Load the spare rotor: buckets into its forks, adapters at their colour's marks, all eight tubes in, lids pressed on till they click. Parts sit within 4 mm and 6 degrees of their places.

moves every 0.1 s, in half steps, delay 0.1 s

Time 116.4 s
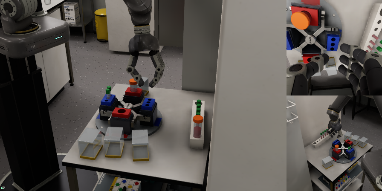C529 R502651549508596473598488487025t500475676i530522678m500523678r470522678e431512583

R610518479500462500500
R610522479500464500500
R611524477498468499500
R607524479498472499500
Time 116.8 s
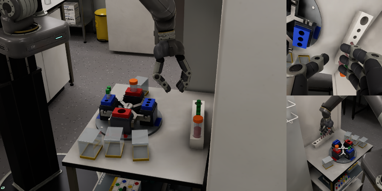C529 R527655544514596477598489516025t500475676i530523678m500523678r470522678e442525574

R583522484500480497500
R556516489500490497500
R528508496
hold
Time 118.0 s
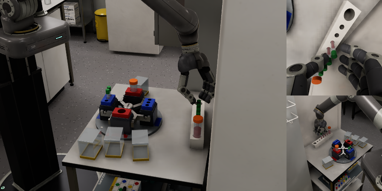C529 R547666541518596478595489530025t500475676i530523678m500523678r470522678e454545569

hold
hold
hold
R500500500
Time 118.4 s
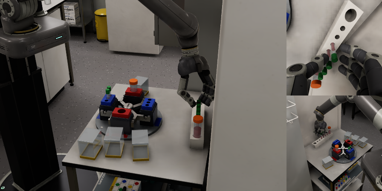C529 R547668541518596478595489530025t500475676i530523678m500523678r470522678e454545569

Rt500503500i500496500m500496500r500496500
R500502500t500504500m500495500
Rt500504500i500496500m500495500r500496500
Rt500504500i500495500m500495500r500495500
Rt500504500m500495500
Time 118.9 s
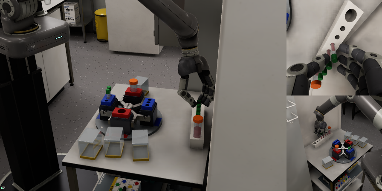C529 R547668541518596478595489530018t500478676i530519678m500519678r470519678e454545569

Rt500504500i500495500m500495500r500495500
Rt500501500i500501500m500499500r500501500
Rt500503498i500499499m500498498r500499499
Rt500507497i500498499m500495498r500498499
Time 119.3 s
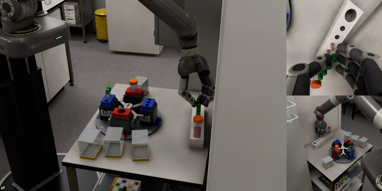C529 R547668541518596478595489530013t500481676i530516678m500517679r470515678e454545569

Rt500509496i500496498m500494497r500496498
R500492500
R500476500i500497499m500493497r500497499
R500438500m500492498
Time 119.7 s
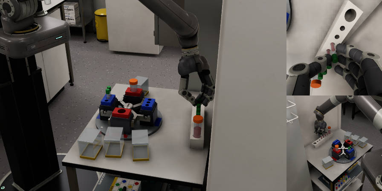C529 R547667541518596478595489530011t500483674i530512676m500517678r470512676e454545569

R497400500500502500500t500506498
R484384501500510500500
R470388503500518500500m500491497
R454398506501522498500e448428516
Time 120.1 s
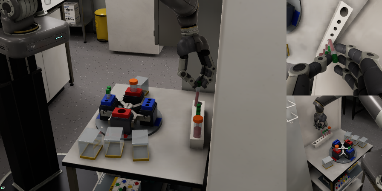C529 R545645541518596477596488526011t500484674i530511676m500518679r470511676e448534571

R434410509501526498500e440426518
R411428509500530500500
R397448511500532500500
R389470515500534500500
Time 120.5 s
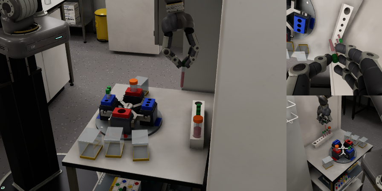C529 R528627543515596474599486505011t500484674i530511676m500517679r470511676e434517576

R385486515500536500500
R385500515502536501500
R385510515502534501500
R385518515500534500500
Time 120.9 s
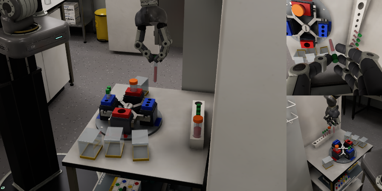C529 R500625547508595471596484476011t500484674i530511676m500517679r470510676e415502585

R386526513500534500500
R388532514500530500500
R391538514500528500500
R393546513500526500500
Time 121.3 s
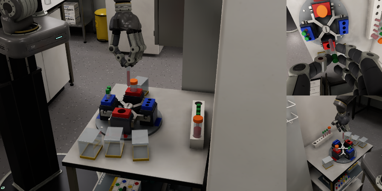C529 R478631549504595470589483457011t500484674i530511676m500517679r470510676e407498589

R403552513499522502500m500490496
R430548508499516502500
R459540505
R482522504
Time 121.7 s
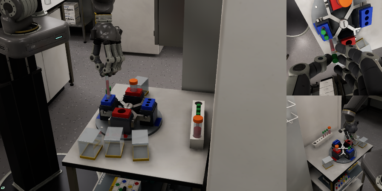C529 R459641552500595469581482445010t500483674i530511676m500517678r470510676e403496591

R494506501
R500500500
hold
hold
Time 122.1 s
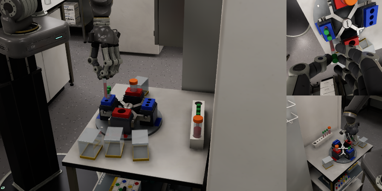C529 R458643552499595469581483445010t500483674i530511676m500517678r470510676e404497591

R498498499503500500500
R498498499504500498500
R500500497505500496500
R500502497505500496500
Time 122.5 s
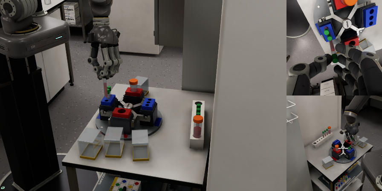C529 R458643552500596471581483444010t500483674i530511676m500517678r470510676e403497590

R498508499
R499518502
R500532500
R500542500
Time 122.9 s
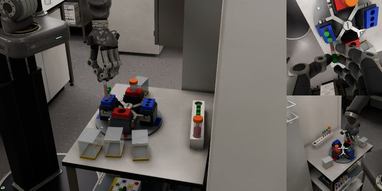C529 R458647552501596473581483444010t500483674i530511676m500517678r470510676e406498589

R500546500
R500544500
R500544500500500500500
R498542499
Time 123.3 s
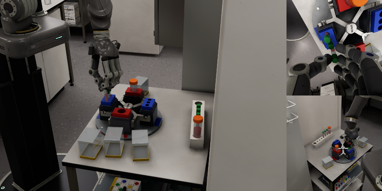C529 R458656552501596473581483444010t500483674i530511676m500517678r470510676e414501588

R499532502
R500520500
hold
hold
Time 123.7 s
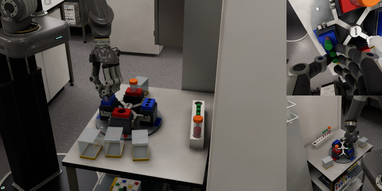C529 R458663552501596473581483444010t500483674i530511676m500517678r470510676e422505588

hold
hold
R500502500t500503499m500495498
Rt500501500m500499500
Rt500498500i500502500m500501500r500502500
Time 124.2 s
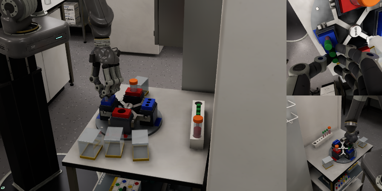C529 R458663552501596473581483444011t500483674i530511676m500517678r470510676e422506588

R500496500t500497500i500503500m500503500r500503500
R500484500t500496500i500505500m500504500r500505500
R504468498t500494500i500507501m500504500r500507501
R526446495499492502500i500508502r500508502
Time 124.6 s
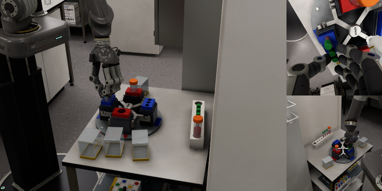C529 R458660551501596473581483444018t500480675i530514676m500521679r470514676e418503588

R556434492498484503500t500496501i500507502r500507502
R585452486496478505500
R604480480495472506500
R614496477494466505500r500502500
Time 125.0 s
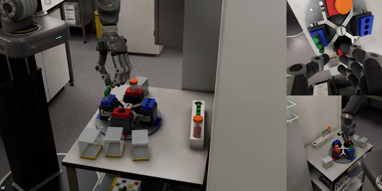C529 R469649550502596471587484454024t500476675i530521678m500523679r470521678e415502586

R614502477492464504500i500501500
R611506480490462503500
R613510479490460503500
R611514477490458503500
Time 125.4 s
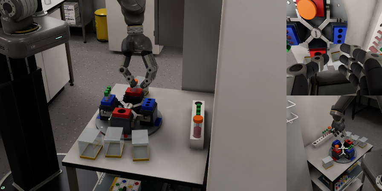C529 R498650544507594467598487483024t500475676i530522678m500523679r470523678e430512581

R611516477492460501500
R609518476490462500500
R609520476490464500500
R611522477491466498500
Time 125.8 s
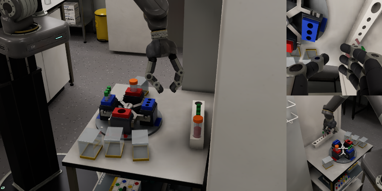C529 R519653539514592464599489510024t500475676i530522678m500523679r470523678e439521578

R605524475492470497500
R583520479495480496500
R555516486497490498500
R528508493
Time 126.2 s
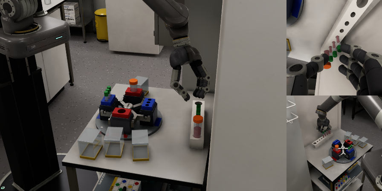C529 R543658534521591463594491532024t500475676i530523678m500523679r470523678e451537573

hold
R500500500500500497500
hold
hold
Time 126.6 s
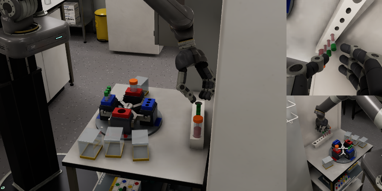C529 R545659534522590463594490532024t500475676i530523678m500523679r470523678e451538573

R500510500
R500522500
R500532500
R500536500e510520493
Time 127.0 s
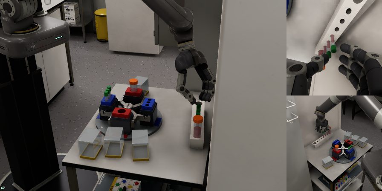C529 R545661534523590463594490532024t500475676i530523678m500523679r470523678e452539573

R500530500
R498520499
R500508500
hold
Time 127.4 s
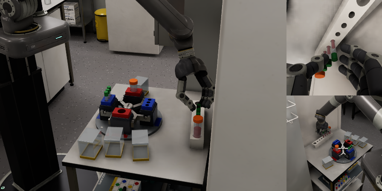C529 R545668533523590463594490532024t500475676i530523678m500523679r470523678e454543572

hold
hold
Rt500505500i500495500m500494499r500496500
R500502500
Rm500494499r500496500
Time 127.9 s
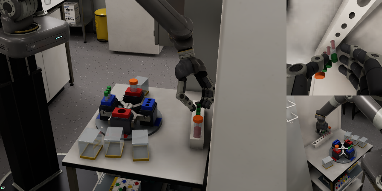C529 R545668534523590463594490532020t500477676i530521678m500521678r470521678e454543572

Rt500505500i500495500m500495500r500496500
Rt500505500i500495500m500496500r500496500
Rt500499500i500495500m500501500r500496500
Rt500499500m500501500r500496500
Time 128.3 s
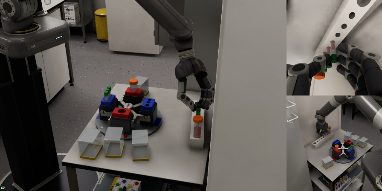C529 R546668534523590463594490532013t500481676i530516678m500517678r470517678e454543572

Rt500503499i500500499m500497499r500500499
Rt500508498i500499499m500495499r500499499
R500492500t500511496i500497499m500493498r500498499
R500478500t500511496i500496499m500493498r500497499
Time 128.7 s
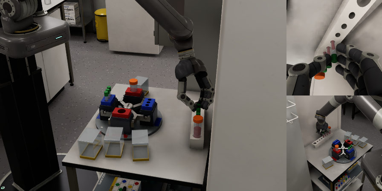C529 R546668534523590463594490532011t500482676i530513677m500517678r470515677e454543572

R500438500m500491497r500497499
R496402499500502500500t500508497
R486386502501508498500m500490497
R472390507501514498500r500499500
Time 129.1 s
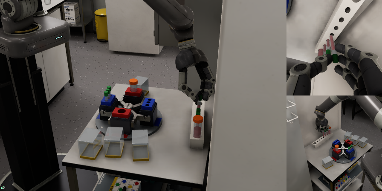C529 R545652534523590463594489531010t500484675i530509676m500518679r470512676e447532573

R453402510501518498500m500489496
R431416513501522498500
R409438515501524498500
R397464519501524498500
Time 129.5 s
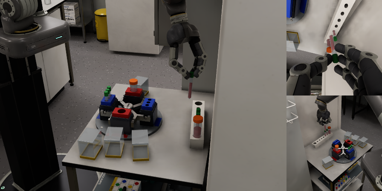C529 R533632536519590460598486517010t500484675i530509676m500518679r470511676e434516579

R391492519501524498500
R390514521500524500500
R397538519500522500500
R413558518500518500500
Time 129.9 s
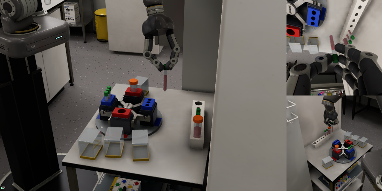C529 R511630540515590458599485502010t500484675i530509676m500518679r470511676e425508584

R443560510500512500500
R472550504500506500500
R490528503
hold
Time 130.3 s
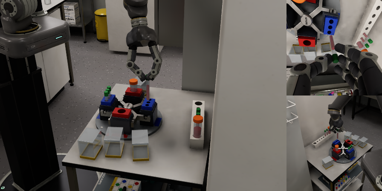C529 R498643542512589457598484493010t500484675i530509676m500518679r470511676e425508587

hold
R497508500
R497520500500500497500e508506496
R499534502
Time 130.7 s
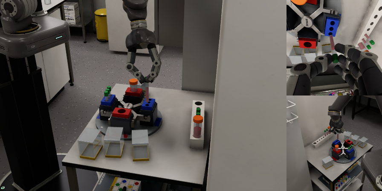C529 R497645542512589457598483492010t500484675i530509676m500518679r470511676e426508587

R500542500
R500546500
R500544500
R500544500
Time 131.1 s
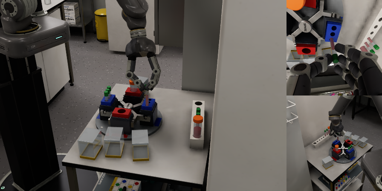C529 R497654542512589456598483492010t500484675i530509676m500518679r470511676e433513587

R500542500
R500532500
R500520500
hold
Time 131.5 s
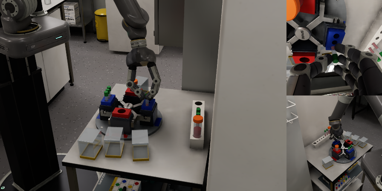C529 R498662542512589456598483492010t500484675i530509676m500518679r470511676e437517588

R497502500
hold
R500500500t500507498i500499500m500488496
Rt500505498m500491497
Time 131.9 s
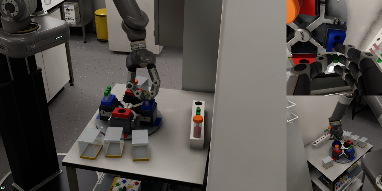C529 R497663542513589456598482492010t500484675i530509676m500518679r470511676e438518588

Rt500502499i500499500m500497499
R500502500t500499500i500501500m500501500r500501500
Rt500498500i500503500m500502500r500503500
R500498500t500496500i500505500m500503500r500504500
R500484500t500495500i500506500m500504500r500505500
R504468498t500493500i500510501m500504499r500507501
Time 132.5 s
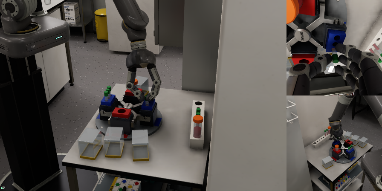C529 R497662543513589456598482493017t500481675i530513676m500522679r470515676e437517588

R524452491499496502500i500509501m500502499r500507501
R553444482496490502500i500507501r500506501
R579466474492484504500i500504501r500504501
R598492468491480506500m500499500
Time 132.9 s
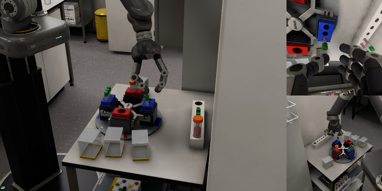C529 R506652540514588455599483498024t500476675i530521677m500523678r470521677e434514586

R605510465491478506500
R606516464489476504500
R603518464488478503500
R599522466489480502500
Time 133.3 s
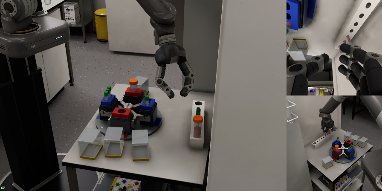C529 R529654532517586451598489516024t500475675i530522678m500523678r470522678e445526581

R579522474493486500500
R553516482496492499500
R526506492
R506502499500498497500
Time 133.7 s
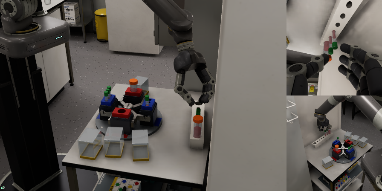C529 R544658527520584449597492525024t500475675i530522678m500523678r470522678e453539578

R500500500
hold
hold
hold
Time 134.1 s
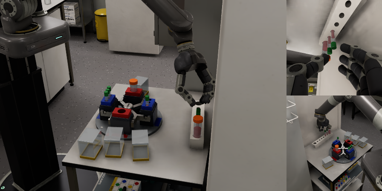C529 R544658526521584449596491525024t500475675i530522678m500523678r470522678e454539578

hold
R500510500
R500524500
R500536500
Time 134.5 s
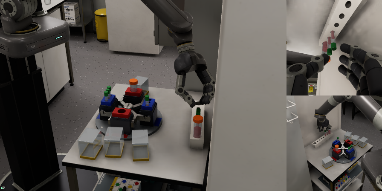C529 R544661527521584449596490525024t500475675i530522678m500523678r470522678e455541578

R500540500
R500532500
R500520500
hold
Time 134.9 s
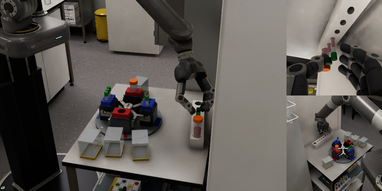C529 R545667527521584449596491525024t500475675i530522678m500523678r470522678e457545578

R498502499
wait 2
R500500500t500503500i500496500m500496500r500497500
Rt500504500m500495500r500496500
R500502500i500495500m500495500
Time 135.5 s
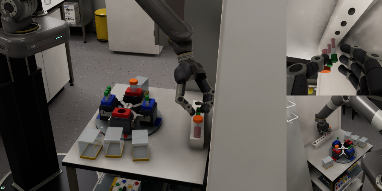C529 R544668527521583449596490525023t500476675i530522678m500522678r470522678e457545578

Rt500504500i500495500m500495500r500496500
Rt500504500i500495500m500495500r500496500
Ri500495500m500495500r500496500
Rt500499500m500500499r500496500
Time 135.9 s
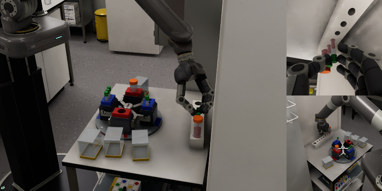C529 R544668527521583449596491525013t500480675i530516678m500516678r470517678e457545578

Rt500501500i500501500m500498499r500501500
R500498500t500504499i500499500m500497499r500500499
R500492500t500509497i500497499m500495499r500498499
R500478500t500511496i500495498m500493498r500496499e490486493
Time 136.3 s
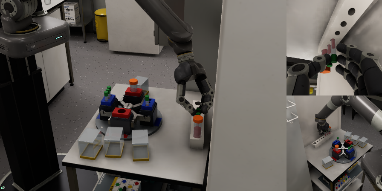C529 R545668527521583449596491525013t500480676i530514678m500516678r470515677e457545578

R500438500t500509496e477464491
R497400500500502500500t500508497i500497499m500491497r500497499
R485386507501506498500m500490497
R472390511501512498500r500499500
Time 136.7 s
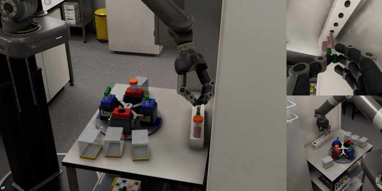C529 R544655527522583449596490525010t500484675i530509676m500517679r470512676e453538578

R452402522501516498500
R433418533501518498500m500489496
R415442542500518497500
R404466546500520497500
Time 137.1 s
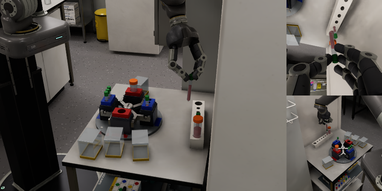C529 R532632532518583447598487513010t500484675i530508676m500517679r470511676e437517585

R397490546500520500500
R398514547500520500500
R404540543500518500500
R417558538500514500500
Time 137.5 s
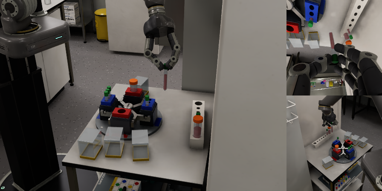C529 R512630542513583445599485500010t500484675i530508676m500517679r470511676e429509591

R445560524500510500500
R473550513500506500500
R491530506
hold
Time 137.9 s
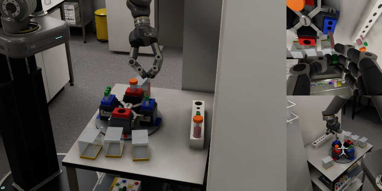C529 R499643548509583444598484493010t500484675i530508676m500517679r470511676e430510595

R498500499
hold
hold
R497508500501500498500
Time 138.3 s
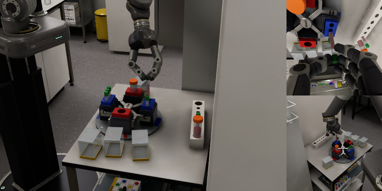C529 R499644547509583444598484493010t500484675i530508676m500517679r470511676e430510595

R497518500500500497500
R498532499e518514499
R500542500498500499500e527520497
R500546500
